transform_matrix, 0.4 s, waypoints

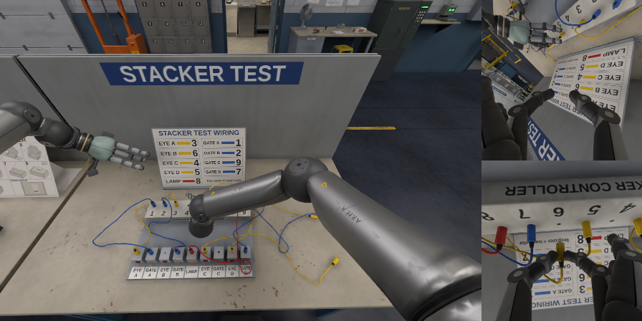R 578 137 112, 78 8 -62, -8 100 2, 7, tips 0 -15 144, 23 78 145, 0 10 144, -23 86 142. L 616 364 314, 22 -72 -65, 61 62 -49, 23, tips 0 21 145, 23 -102 129, 0 -19 147, -23 -99 133. Base. Head 0 45. Camera 138 3 790, 70 0 -71, 0 -100 0
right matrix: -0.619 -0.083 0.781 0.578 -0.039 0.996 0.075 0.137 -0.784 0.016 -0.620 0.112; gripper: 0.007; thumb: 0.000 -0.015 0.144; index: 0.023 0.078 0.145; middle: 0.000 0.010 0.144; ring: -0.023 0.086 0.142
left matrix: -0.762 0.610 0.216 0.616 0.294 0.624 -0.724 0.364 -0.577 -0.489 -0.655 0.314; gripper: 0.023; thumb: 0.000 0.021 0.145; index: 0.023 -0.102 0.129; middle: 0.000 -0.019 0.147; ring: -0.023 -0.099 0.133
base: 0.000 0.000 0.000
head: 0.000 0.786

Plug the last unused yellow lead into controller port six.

right matrix: -0.620 -0.091 0.779 0.578 -0.045 0.996 0.081 0.136 -0.783 0.015 -0.621 0.103; gripper: 0.000; thumb: 0.000 -0.009 0.142; index: 0.023 0.077 0.146; middle: 0.000 0.001 0.141; ring: -0.023 0.088 0.140
left matrix: -0.762 0.610 0.217 0.615 0.294 0.624 -0.724 0.365 -0.577 -0.488 -0.655 0.314; middle: 0.000 -0.020 0.147; ring: -0.023 -0.102 0.129
